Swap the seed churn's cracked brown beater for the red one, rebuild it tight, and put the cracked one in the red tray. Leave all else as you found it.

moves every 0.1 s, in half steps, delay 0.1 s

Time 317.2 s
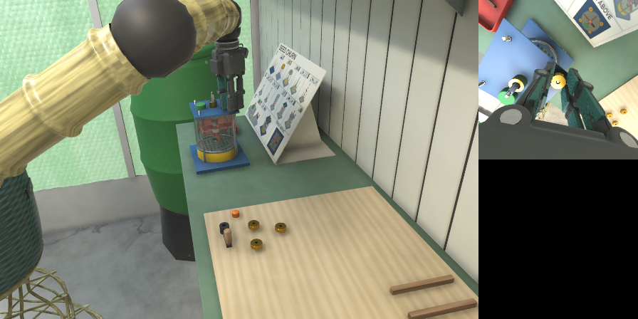C528 R490594504500600501557500418022e470525385

R499498498499558503500e489480504
R499498498500556500500
R499498498500556500500
R500498500500556500500e487480506
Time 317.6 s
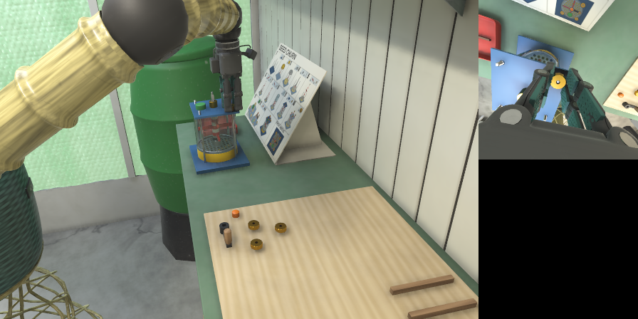C528 R490594504500600501518501402022e468520386

R500498500500556500500
R500498500500556500500
R500498500500554500500e485480507
R500498500500542500500
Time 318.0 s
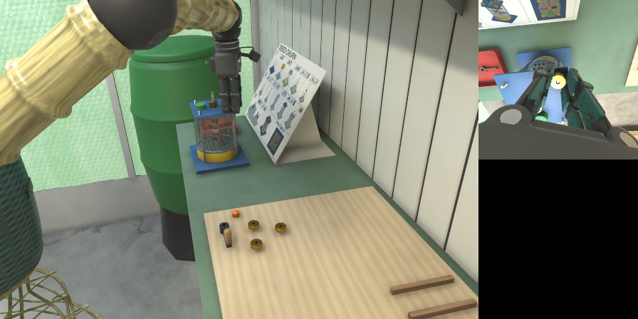C528 R490594504500600501478501403022e464515388

R500498500500528500500
R500500500500500500500
hold
hold
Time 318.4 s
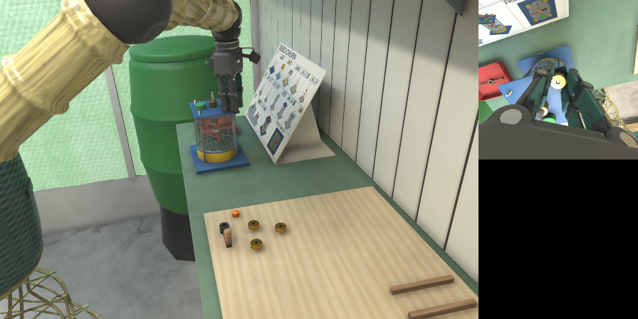C528 R490594504500600501466501406022e463513388

hold
hold
R500500500500498500513
hold
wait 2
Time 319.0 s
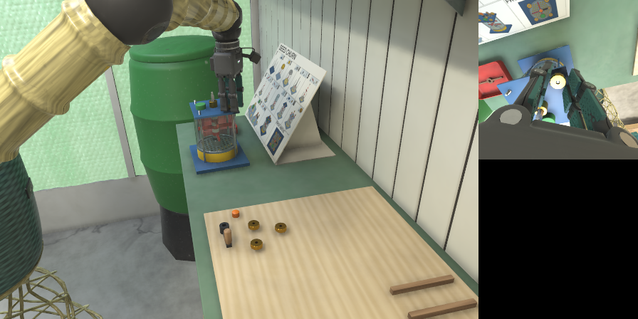C528 R490594504500600501466501406036e463513388

R498498501
R498488501
R498470501e496494499
R499450498e491486497
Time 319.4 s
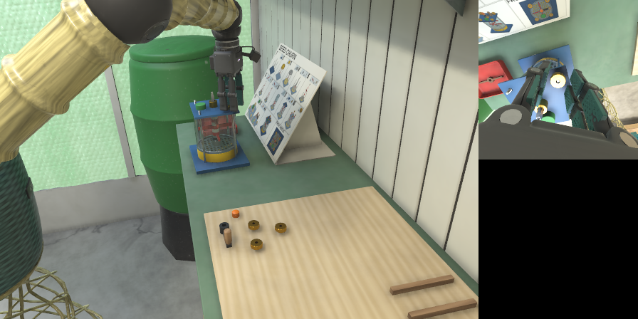C528 R490592504500600501467501406035e463513388

R500434494e485480494
R502440474498488501500e492484475
R506462448497468499500e503498446
R512488420500448500500e513514418
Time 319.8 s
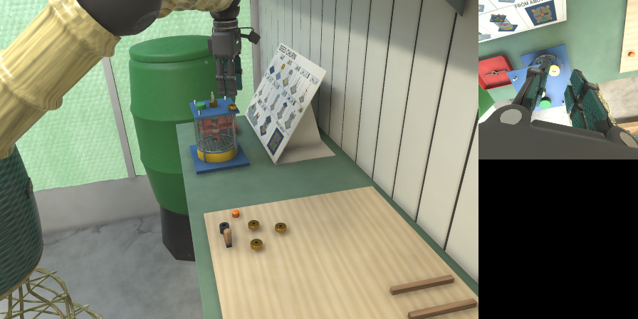C528 R490580500500600500473500404035e461510386

R515504398500434500500e519528397
R514516390500428500500e520538388
R513530393500426500500e519546391
R513544399498426501500e517554398
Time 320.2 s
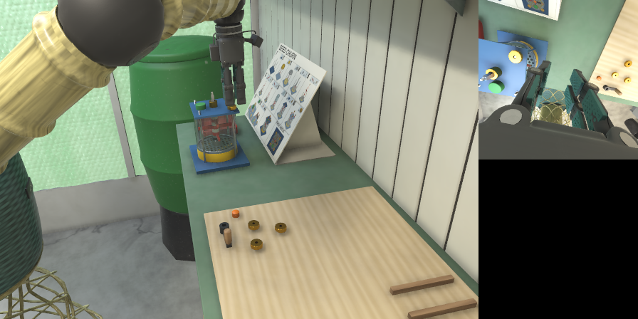C528 R493581479501600501522501402035e464515365

R514556403498426501500e515560405
R512562403498426501500e510562408
R513562405498426501500e506562410
R513562405498424501500e500562411
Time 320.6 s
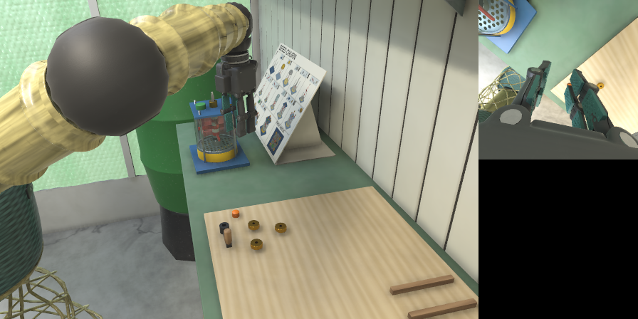C528 R496594458500600501570500429035e467527343

R511562406500424500500e494562411
R511564406500426500500e488562413
R514562407499426498500e483558417
R513564411497428499500e481556422
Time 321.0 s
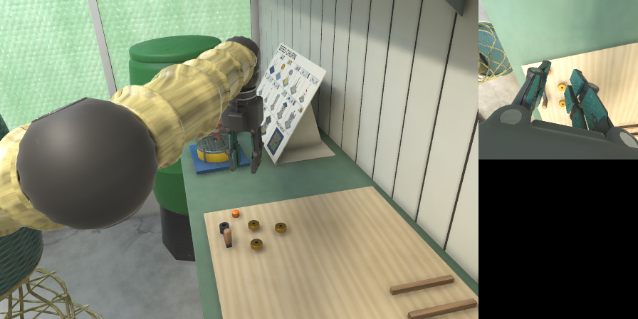C528 R499607437500600501597500477035e465541323

R510564417498430501500e481558428
R506562437498438501500
R503556463500452500500
R502542487499468498500
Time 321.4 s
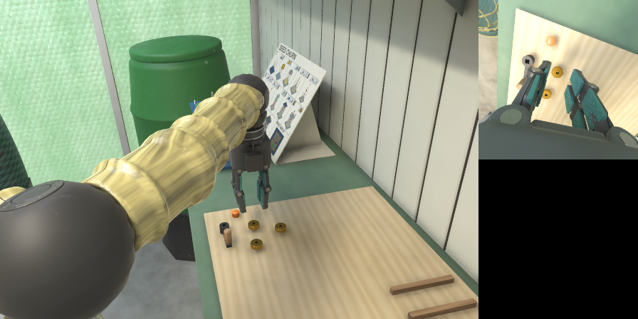C528 R501621421500600501597500525035e461553308

R499524498499482498500
R498512501500492500500
hold
R500500500
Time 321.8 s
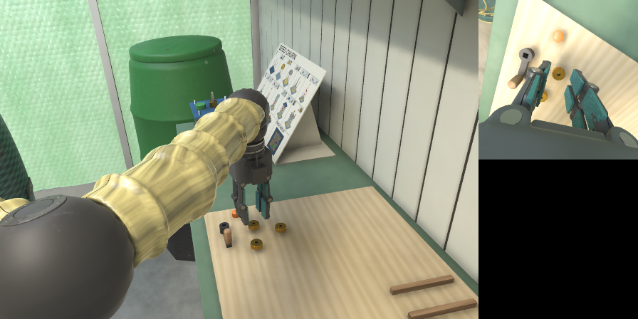C528 R501626420500600501593500537035e461556307

hold
hold
hold
R501512502
R501524502
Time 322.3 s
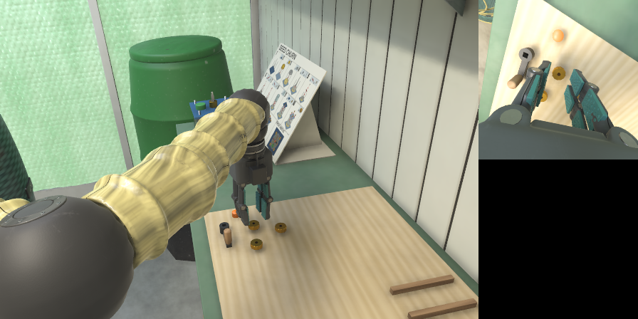C528 R501626420500600501593500537035e461556307

R501530502e505514503
R501526502e505516503
R500520500e505514503
R498512501
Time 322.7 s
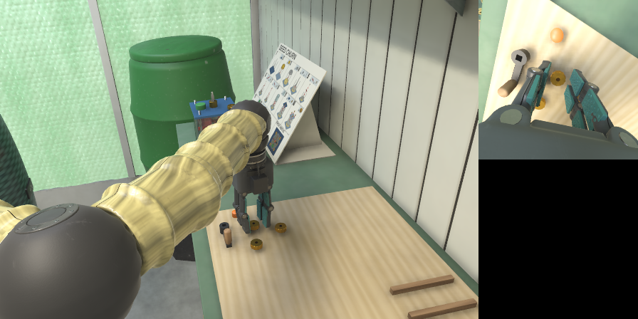C528 R501632420500600500593500537035e462558307

hold
hold
R500500500500500500482
hold
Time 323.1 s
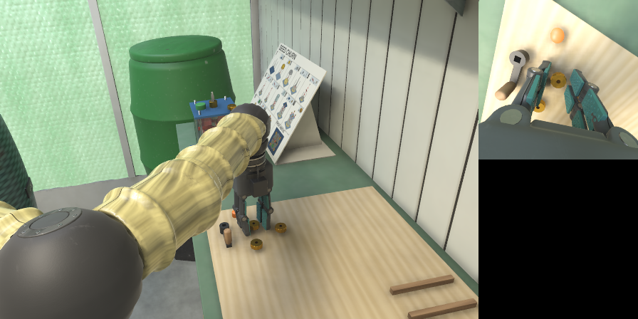C528 R501633420500600501593500537035e462559307

hold
hold
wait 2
R499482503500492500490
R499460503500480500500
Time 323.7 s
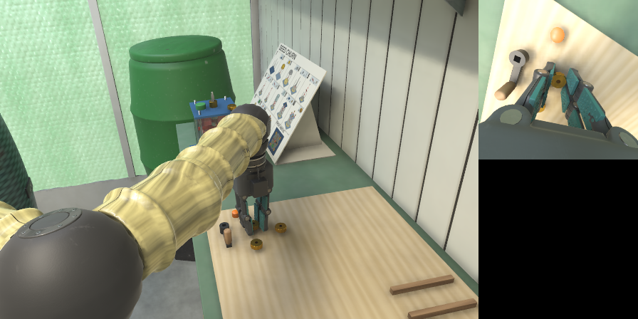C528 R501633420500600501593500537022e462559307

R497432511499466498500
R496414525497454499500e502468520
R490414554498446501500e516468543
R488424578498444501500e527466563
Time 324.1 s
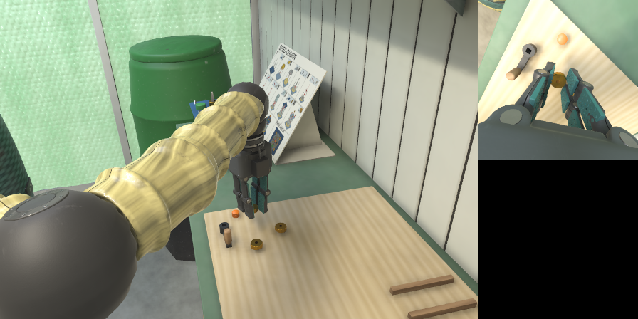C528 R500620423500600500582499558022e462554309

R488432590500444500500e529462575
R485436594500444500500e528466577
R484436592500444500500e526470580
R484436592502444499500e524474580
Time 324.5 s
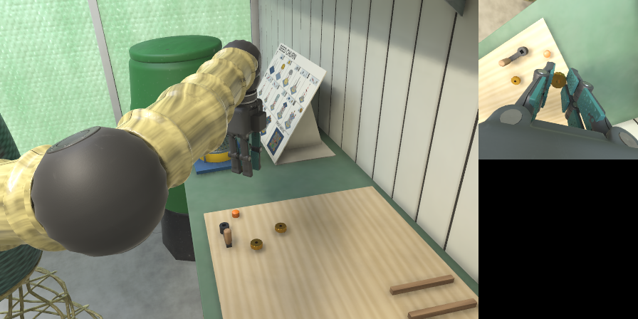C528 R498605440500600500551500586022e468546324

R485438594502442499500e521472584
R485438594500442500500e518472587
R485438594500444500500e516474592
R483442594500444500500e513480590
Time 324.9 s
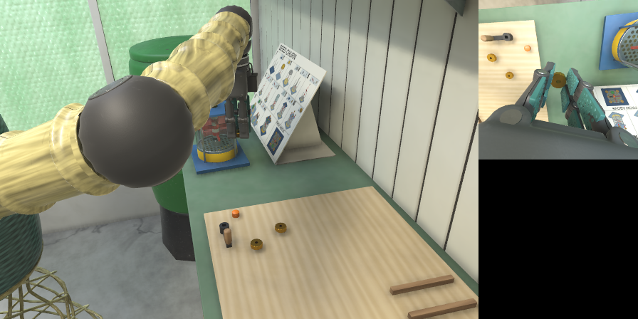C528 R495592460500600500510500599022e473540342

R484452598502444499500e512484595
R483462602502444499500e510486600
R483474609502444499500e509496604
R481486609499444498500e508504607
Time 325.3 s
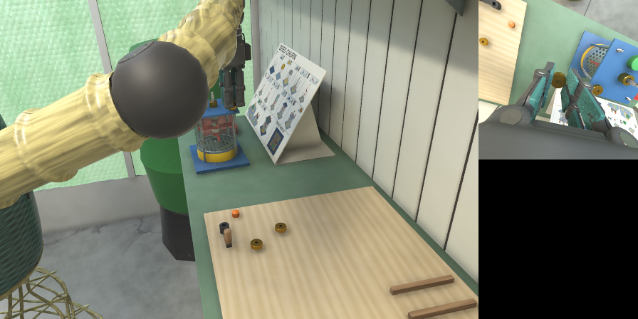C528 R492581481499600500468500595022e475536363

R482496611501444497500e504508608
R482500611502444499500e500510608
R481500609502444499500e495512607
R482504605502446499500e492512604
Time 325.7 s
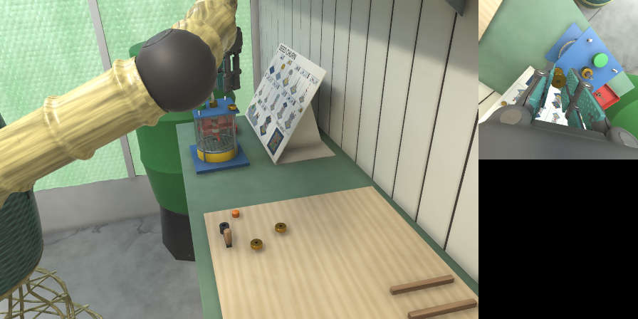C528 R488579505499600499432500573022e476538387

R485514589502452499500e491516587
R489526569501460497500e494522565
R495540537501468497500
R501544515502474499500
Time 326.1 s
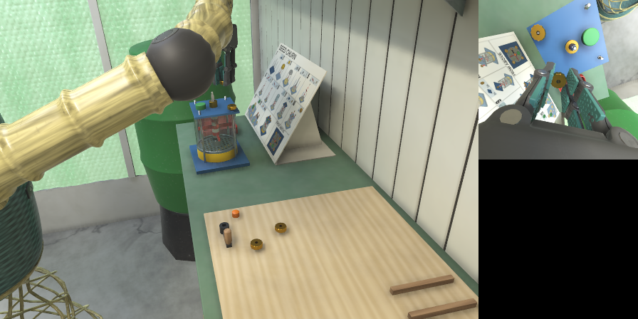C528 R485582525500600499410500544022e475541406

R501534502502482499500
R500520500500490500500
R498506501500496500500
hold
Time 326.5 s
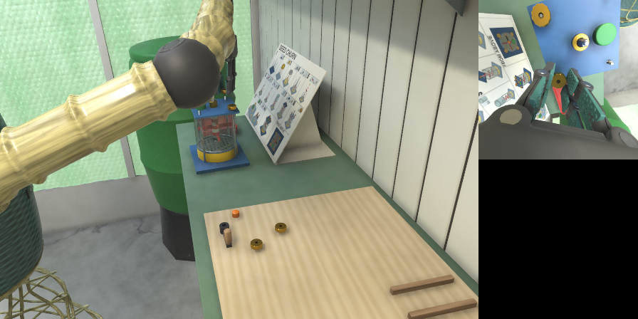C528 R485589527500600500405500531022e476545408

hold
hold
R500500500500502500500
R500502500500512500500
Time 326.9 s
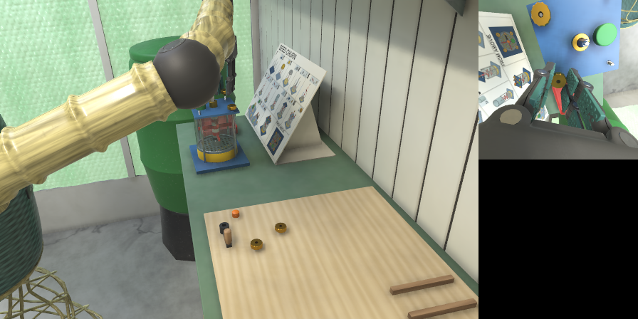C528 R485589527500600500405500531022e476545407

R499506498500522500500e502504499
R499508498500516500500
R500508500
R500508500
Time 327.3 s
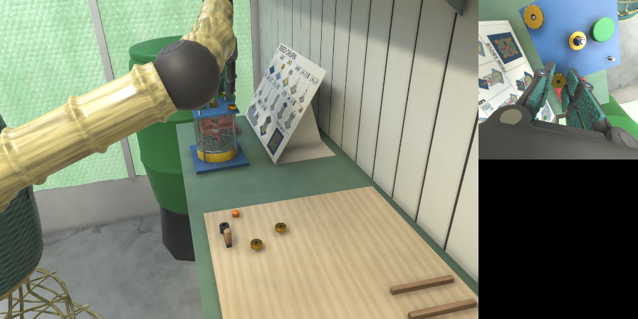C528 R485591527500600500409500541022e476546407

R498510501
R500500500
hold
hold
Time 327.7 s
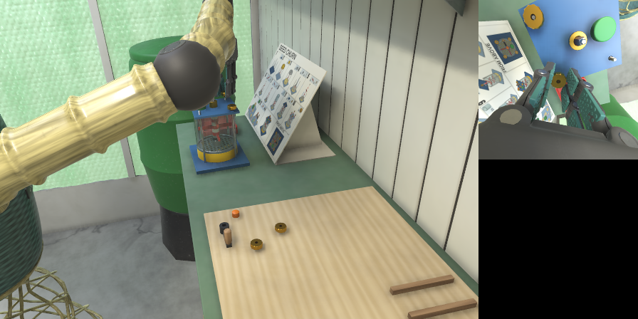C528 R485591527500600500409500541022e476545407

R498500501
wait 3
R500498500
R500496500
hold
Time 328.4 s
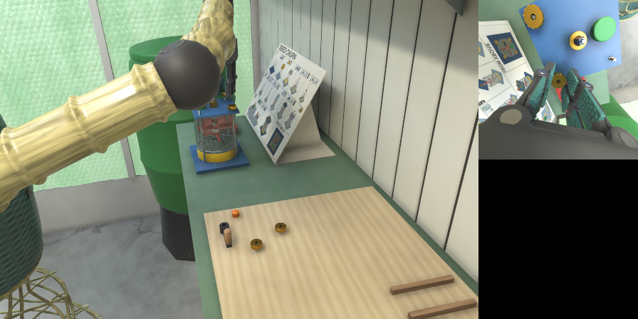C528 R485591527500600500409500540022e476545407

R500498500
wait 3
R500500500
R500504500
R501508502
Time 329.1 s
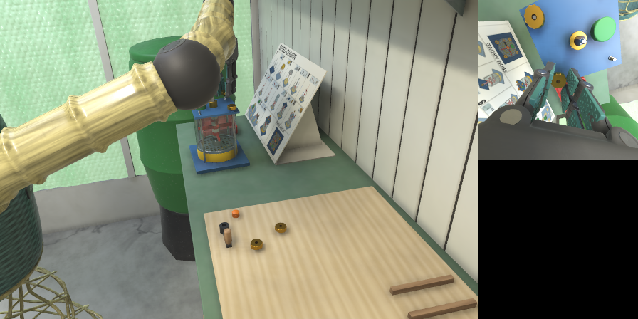C528 R485590527500600500409500540022e476545407

R501508502500502500500
R501512502
R501500502500500500500
hold
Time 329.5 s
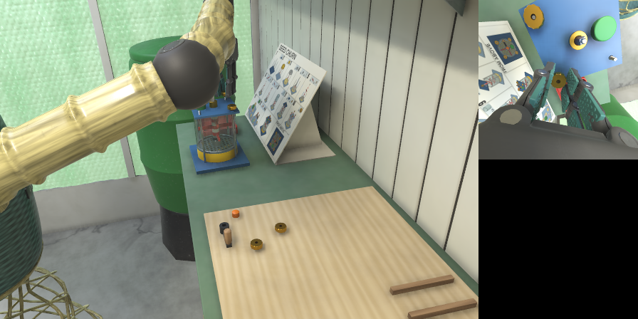C528 R485591527500600500409500541022e476545407

hold
hold
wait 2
R499498498
hold
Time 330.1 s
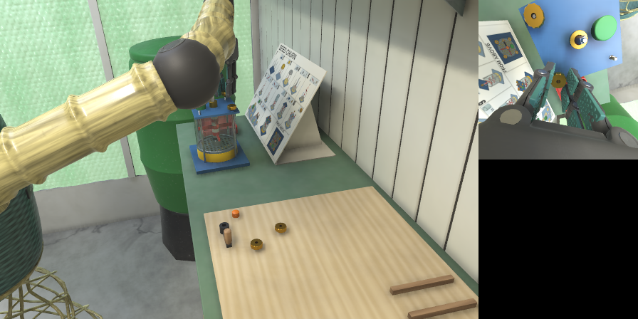C528 R485591527500600500409500541022e476545407

R496496501
R494498502
hold
R499500498500502500500
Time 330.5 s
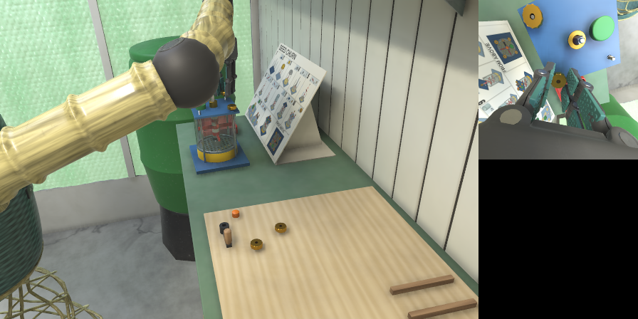C528 R485590527500600500409500541022e476545407

hold
hold
hold
R499502503
R499506503
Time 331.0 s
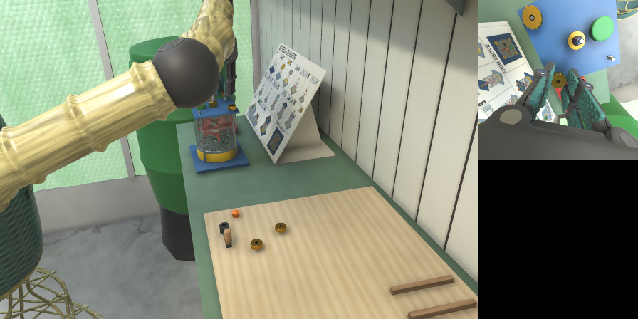C528 R485590527500600500409500542022e476545407

R498508501
R498508501500498500500
R498508501
R498508501
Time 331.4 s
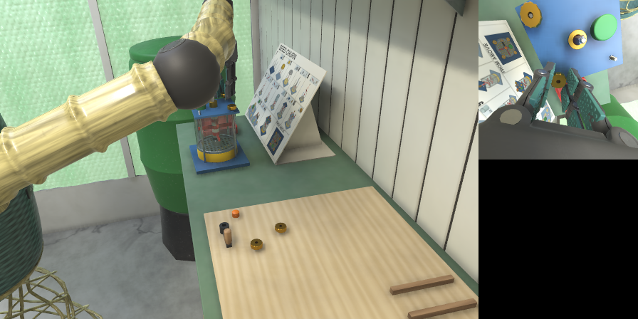C528 R485592527500600500409500541022e476545407

hold
R500498500
R497498499
hold
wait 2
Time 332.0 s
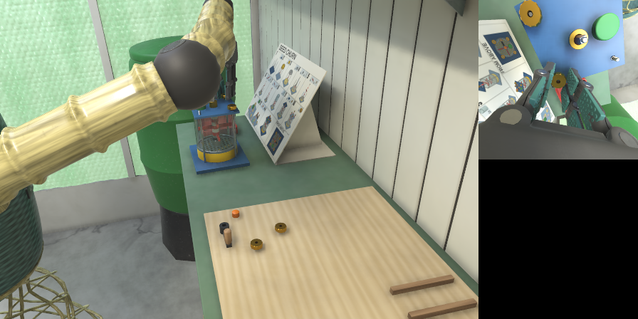C528 R485593527500600500409500541022e476545407

hold
R497498499500544500500
R497498499500588500500e492476501
R497500499500606500500
R497498499500608500500e489474499
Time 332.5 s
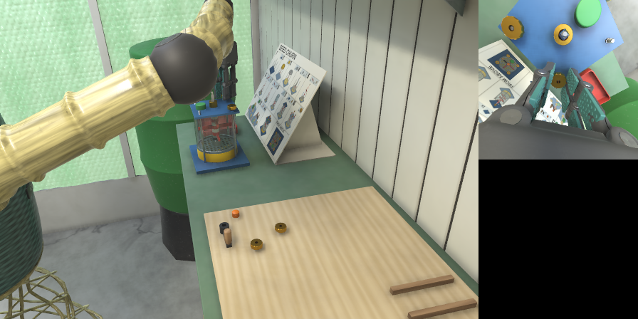C528 R485593527500600500433500574022e475543407

R497498499498608501500
R497498499498608501500e488472502
R497498499500608500500
R497498499500608500500e486470502
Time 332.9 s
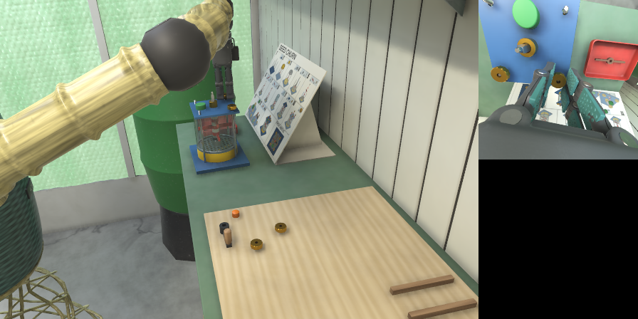C528 R485593527500600500516500599022e472535407

R498498501498608501500
R498498501501608502500e484468503
R498498501500608500500
R498498501500606500500e480466504
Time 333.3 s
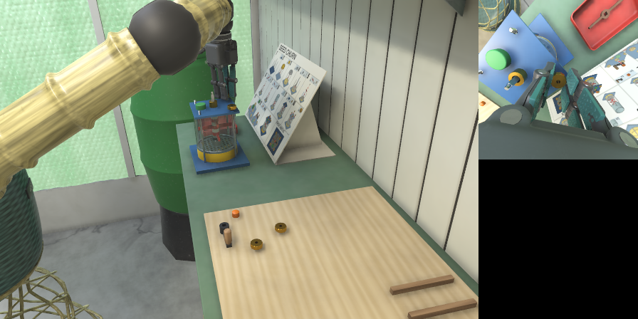C528 R485593527500600500582500557022e468528408

R498498501500608500500
R498498501501610502500e477464508
R498498501501612502500
R498498501501612502500e474462511
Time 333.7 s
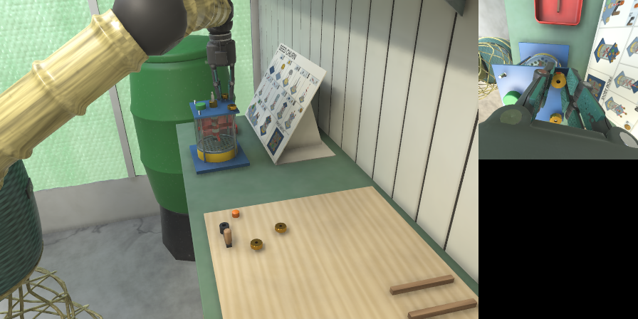C528 R485593527500600500599500489022e465522409

R498498501501612502500
R499498503501612502500e469462514
R499498503501612502500
R499498503501612502500e464462518
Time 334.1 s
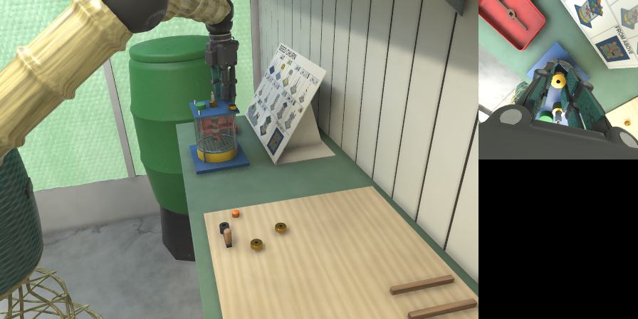C528 R485593527500600500559500419022e458513411

R499498503500612500500
R499498503500612500500e459462522
R499498503500612500500
R499498503501612502500e452464528
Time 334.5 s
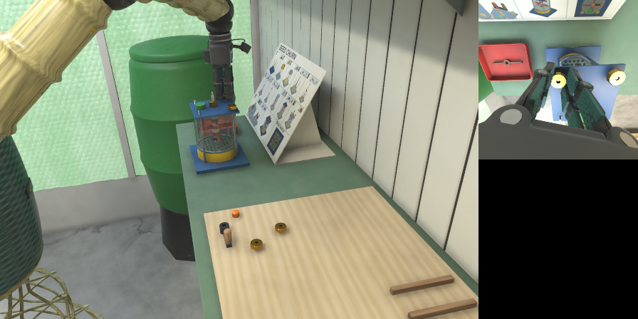C528 R485593527500600500479500402022e449504416

R499498503500612500500
R499498503500612500500e446466533
R499498503500590500510
R499498503500546500500
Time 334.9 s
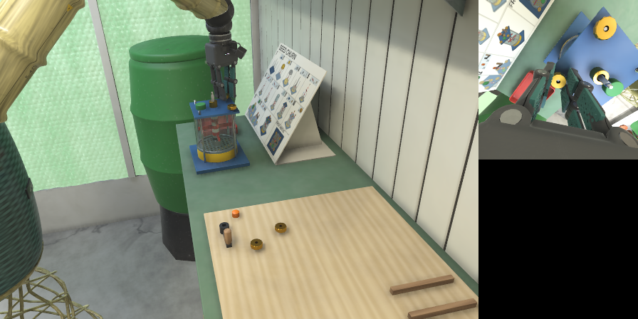C528 R485593527500600501411500454024e436495424

hold
hold
R499500498500478500500
R497500499500436500500e537520477
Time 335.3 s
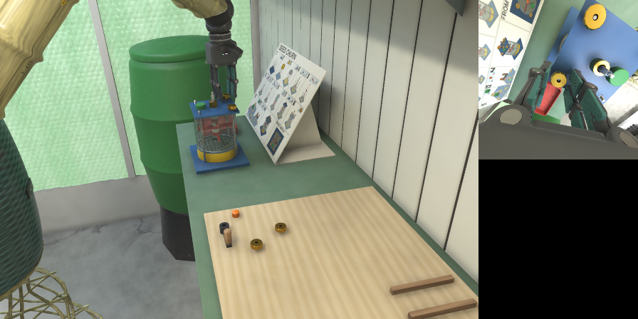C528 R485593527500600500409501458032e435495424

R500502500500402500500
R504502499500388500500e556538467
R500500500500388500500
R498498501500388500500e551540470
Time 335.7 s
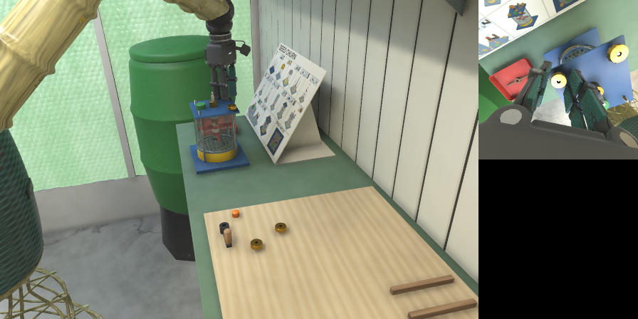C528 R485593527500600500460500409032e444500419

R500500500500388500500
R502502499500388500500e545544477
R500500500500388500500e544546479
R500500500500388500500
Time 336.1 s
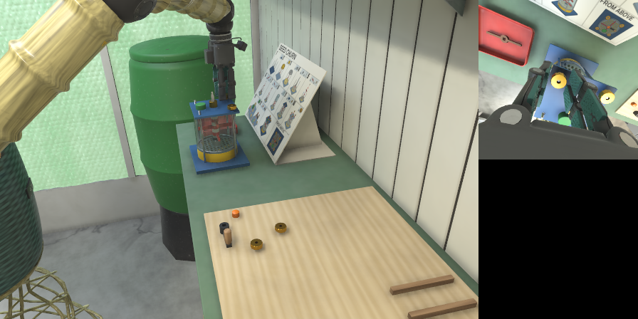C528 R485593527499600500550500414032e457512412

R500500500499388498500e535542484
R498500501499388498500
R500500500500390500500e530542488
R498502501500392500500
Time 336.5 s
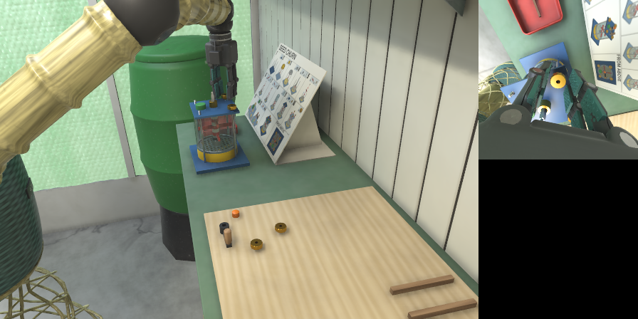C528 R485593527500600500595500469032e462518410

R500502500500394500500e527540491
R500500500500394500500
R499500498500394500500e523538494
R498500501500392500500
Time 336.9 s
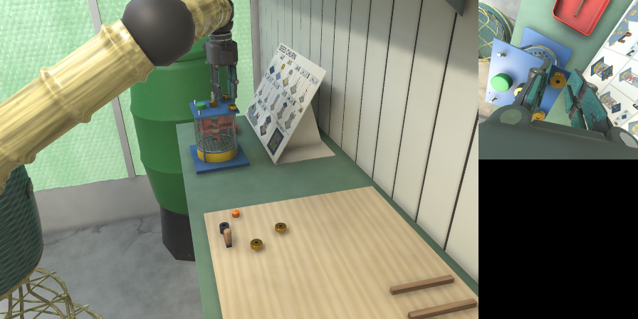C528 R485593527500600500588500547032e467526408

R498502501500392500500e518536498
R500500500500394500500
R500500500500394500500e516534497
R500500500500394500500
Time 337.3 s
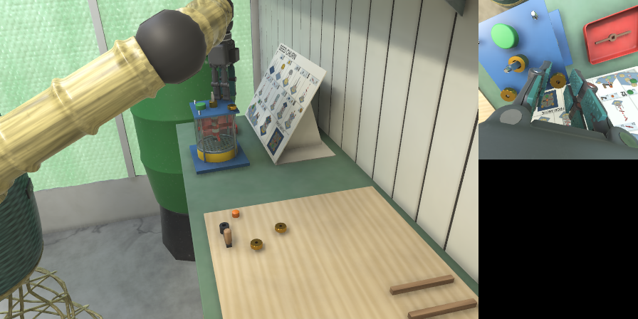C528 R485593527500600500518500598032e472535407

R500502500500394500500e515532499
R500500500500394500500
R498500501500394500500e511528501
R498500501500392500500e511532501
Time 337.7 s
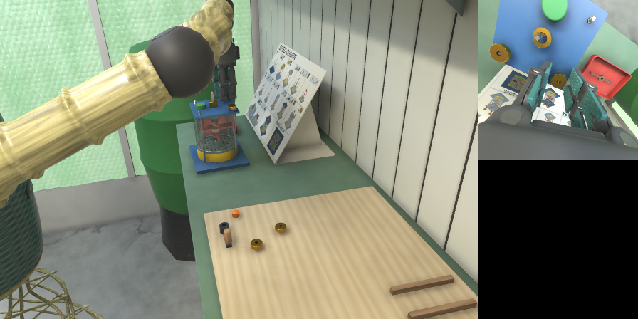C528 R485593527500600500451500587032e474540407

R500500500500394500500
R500500500500426500500e506518500
R498500501500468500500
hold
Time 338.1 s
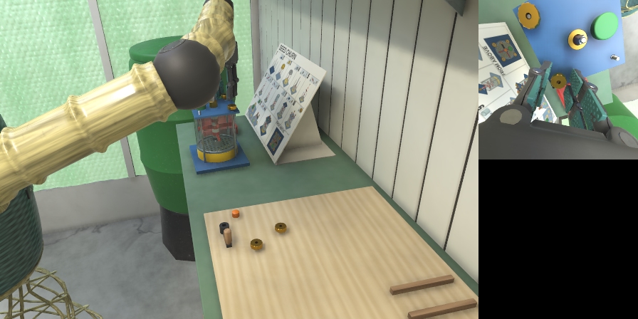C528 R485593527500600500409500542032e476545407

R500500500500500500485
hold
hold
hold
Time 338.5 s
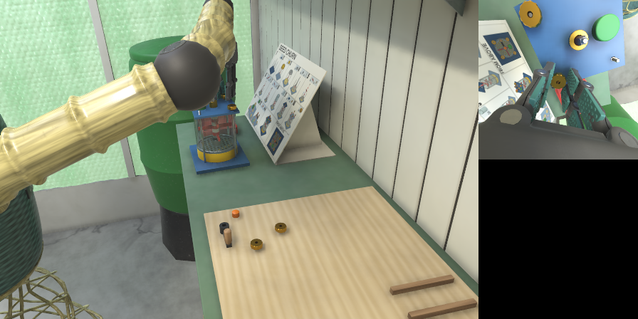C528 R485593527500600500409500541023e476546407

hold
hold
R500498500500544500490e497490499
R500498500500588500500
R500498500500606500500e490472501
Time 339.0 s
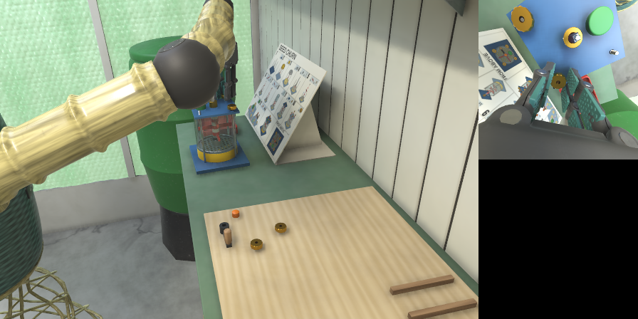C528 R485593527500600500426500567022e475543407

R500498500500608500500e491478499
R500498500500608500500
R500498500500608500500e488470502
R500498500500606500500
